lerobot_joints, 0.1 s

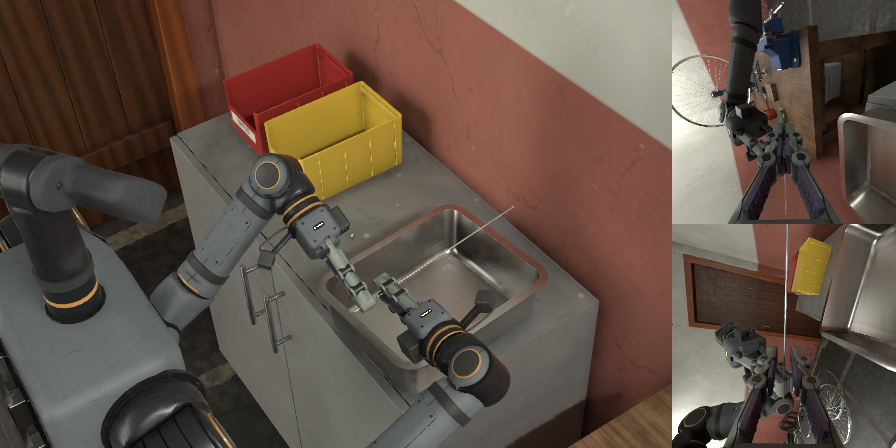R joints 14 -4 103 77 -94 18, 482 25 264, 3 98 -17, 17 -17 -97, 17. L joints 13 6 120 69 -103 30, 445 36 260, 9 -87 -49, 15 50 -85, 0. Torso joints 737. Camera -61 -872 1382, 34 65 -68, 85 -52 -8
{"right_j1.pos": 14.5, "right_j2.pos": -3.8, "right_j3.pos": 103.4, "right_j4.pos": 76.8, "right_j5.pos": -93.7, "right_j6.pos": 17.5, "right_grip.pos": 16, "left_j1.pos": 13.0, "left_j2.pos": 5.7, "left_j3.pos": 119.7, "left_j4.pos": 69.4, "left_j5.pos": -103.0, "left_j6.pos": 30.0, "left_grip.pos": 0, "t1.pos": 737.1}

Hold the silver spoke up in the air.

{"right_j1.pos": 14.5, "right_j2.pos": -3.9, "right_j3.pos": 103.4, "right_j4.pos": 76.6, "right_j5.pos": -93.8, "right_j6.pos": 17.6, "right_grip.pos": 16, "left_j1.pos": 13.0, "left_j2.pos": 5.7, "left_j3.pos": 119.7, "left_j4.pos": 69.4, "left_j5.pos": -102.9, "left_j6.pos": 30.0, "left_grip.pos": 0, "t1.pos": 737.1}
